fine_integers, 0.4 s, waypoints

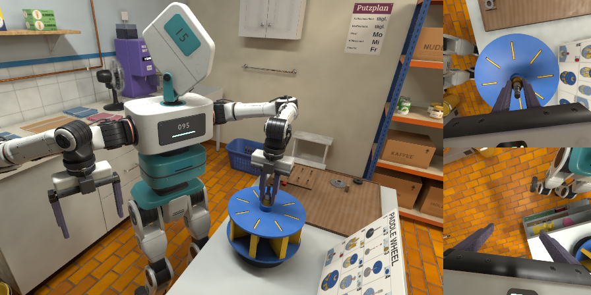R 328 -383 260, 0 0 -100, 0 100 0, 128. L 490 132 223, 0 0 -100, 90 44 0, 29. Base. Camera 974 -443 768, -72 54 -44, 59 80 3
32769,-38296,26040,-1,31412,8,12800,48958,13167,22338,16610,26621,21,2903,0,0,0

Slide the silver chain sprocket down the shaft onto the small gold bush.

32781,-38296,26035,-1,31415,8,12800,48746,13661,22681,16605,26647,30,4803,12,-1,-4
